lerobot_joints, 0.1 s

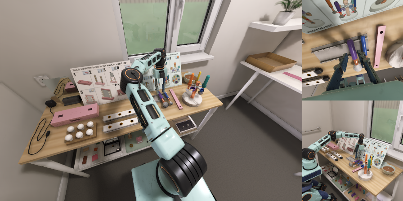R joints -19 73 -80 68 61 96 132, 564 -157 79, -23 0 -97, 0 -100 0, 38. Torso joints 267. Base. Head -18 47. Camera -4 110 623, 65 -21 -73, -31 -95 0
{"j1.pos": -18.7, "j2.pos": 73.3, "j3.pos": -79.6, "j4.pos": 68.2, "j5.pos": 60.6, "j6.pos": 95.9, "j7.pos": 132.2, "grip.pos": 28, "t1.pos": 266.9, "forward.pos": 0.0, "left.pos": 0.0, "turn_left.pos": 0.0, "pan.pos": -18.2, "tilt.pos": 46.6}

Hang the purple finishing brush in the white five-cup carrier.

{"j1.pos": -19.2, "j2.pos": 75.7, "j3.pos": -78.8, "j4.pos": 70.2, "j5.pos": 62.5, "j6.pos": 93.3, "j7.pos": 131.3, "grip.pos": 28, "t1.pos": 265.5, "forward.pos": 0.0, "left.pos": 0.1, "turn_left.pos": 0.0, "pan.pos": -18.1, "tilt.pos": 46.7}
